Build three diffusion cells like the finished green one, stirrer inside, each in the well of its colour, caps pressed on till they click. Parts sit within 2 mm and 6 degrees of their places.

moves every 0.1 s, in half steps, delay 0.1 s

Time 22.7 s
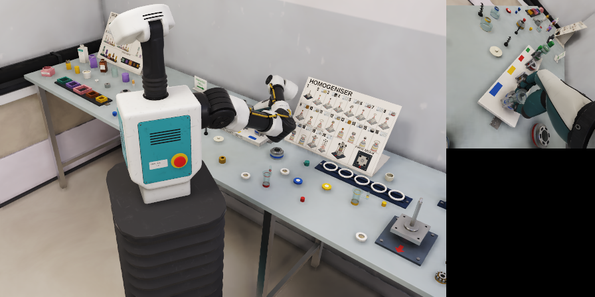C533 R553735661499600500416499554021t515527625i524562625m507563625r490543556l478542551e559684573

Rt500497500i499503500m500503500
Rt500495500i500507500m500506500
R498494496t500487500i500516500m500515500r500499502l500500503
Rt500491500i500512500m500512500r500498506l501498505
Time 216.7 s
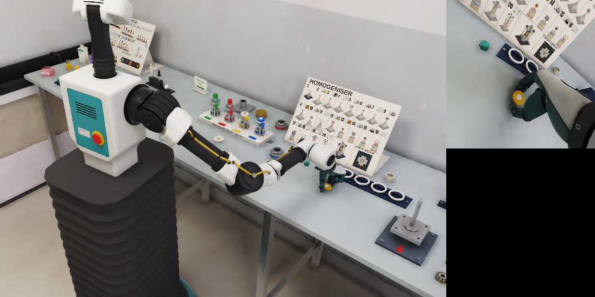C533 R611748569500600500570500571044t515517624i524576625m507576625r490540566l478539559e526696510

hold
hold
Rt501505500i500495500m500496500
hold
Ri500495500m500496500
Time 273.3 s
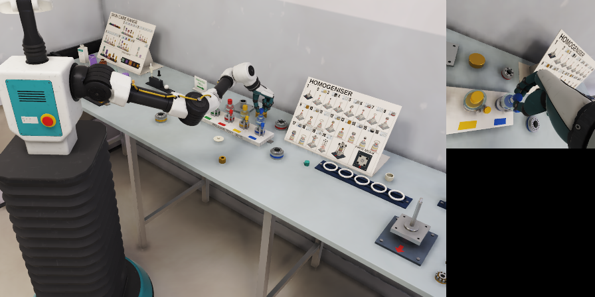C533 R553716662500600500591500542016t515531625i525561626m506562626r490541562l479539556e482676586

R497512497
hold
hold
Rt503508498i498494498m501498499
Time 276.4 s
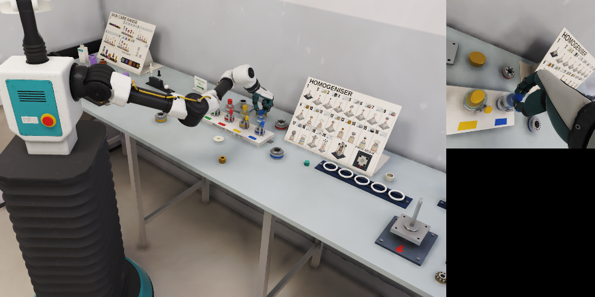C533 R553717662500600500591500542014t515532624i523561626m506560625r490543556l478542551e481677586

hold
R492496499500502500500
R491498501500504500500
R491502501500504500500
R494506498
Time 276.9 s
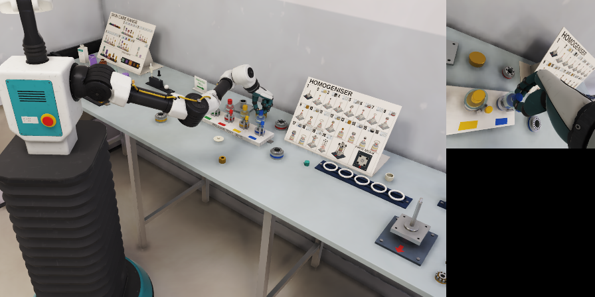C533 R553717662500600500591500541014t515532624i523561626m506560625r490543556l478542551e481677586

R495506496
R495504496
hold
Rt502523492
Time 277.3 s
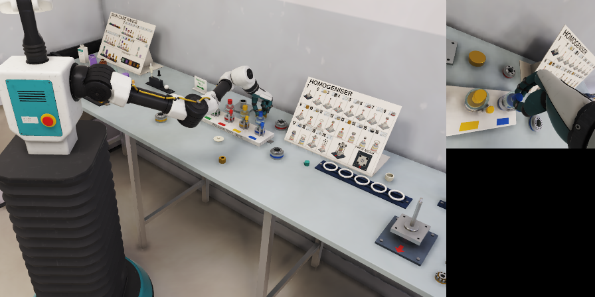C533 R552719662500600500591500541014t515532624i523560626m506560625r490543556l478542551e480678586

R496500499
hold
hold
hold
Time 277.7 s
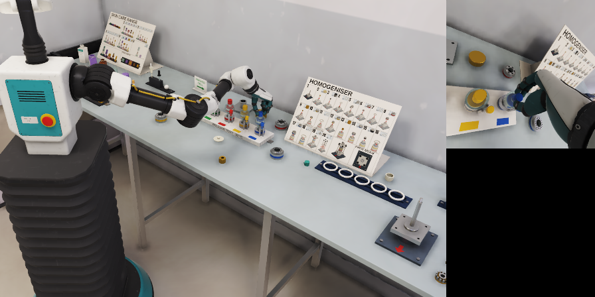C533 R552719662500600500591500540014t514532624i523560626m506560625r490543556l478542551e480678587

Rt501512497i499493498m500496499
R494498498t501500500i500499500m500499500
Rt500498500i500502500m500502500
R496494499t500496500i500504500m500504500
R497476497t500491499i500511499m500511500r500499502l500499501
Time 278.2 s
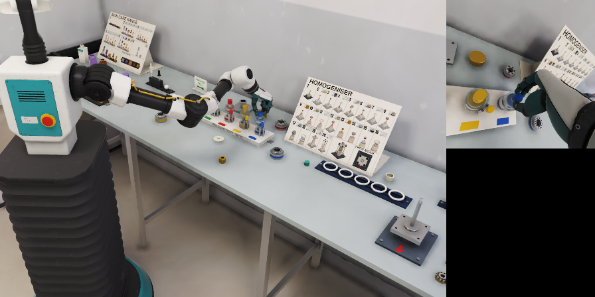C533 R552719662500600500591500540017t514529625i524561626m506561625r490543556l478542551e480678586

R496448499t500483499i500519499m500520500r501497503l501497503
R497412497t501487500i500515500m500515500r500498506l500499503
R496392499t501493500i500507500m500507500r500499504l501499505
R497390497r500500503
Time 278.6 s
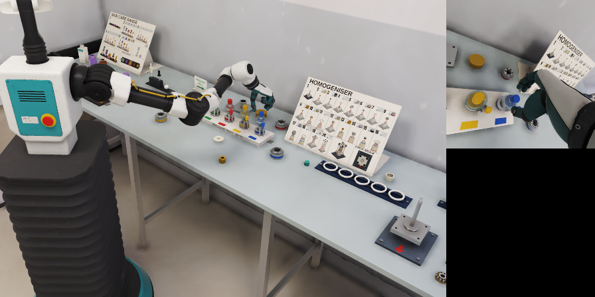C533 R552712662500600500591500540049t515515624i524578625m506579625r490540560l478540554e482675586

R497410497r500500502l501499504
R497446497r500500502
Rr500500502
Rr500500502l500500501
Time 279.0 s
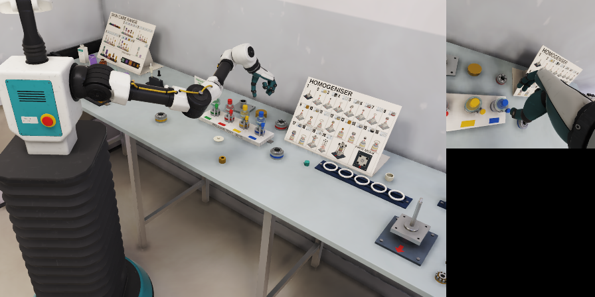C533 R552694662500600500591500540051t515514624i524579625m506579625r490540564l479539559e484668588

Rr500500502
hold
hold
hold
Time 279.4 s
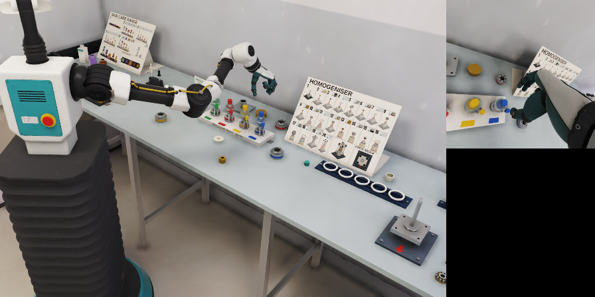C533 R552694662500600500591500540051t515514624i524579625m506579625r490540566l479539559e484668588

hold
hold
hold
hold
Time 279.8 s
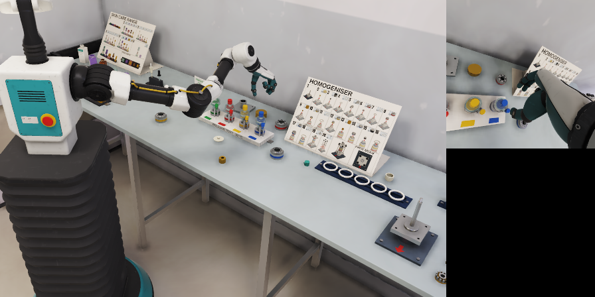C533 R552694662500600500591500540051t515514624i524579625m506579625r490540566l479539559e484668588

hold
hold
hold
hold
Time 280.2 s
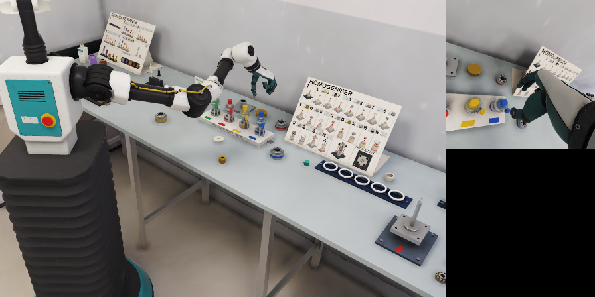C533 R552694662500600500591500540051t515514624i524579625m506579625r490540566l479539559e484668588

done
